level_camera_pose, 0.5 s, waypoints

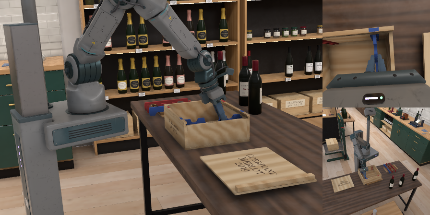R 201 397 1372, 35 93 9, 24 0 -97, 8. Base. Camera 1306, -1 25 97, 100 5 0
R550599593535593509524500403008 B500500500

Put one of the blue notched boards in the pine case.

R550610593535593509524500403000
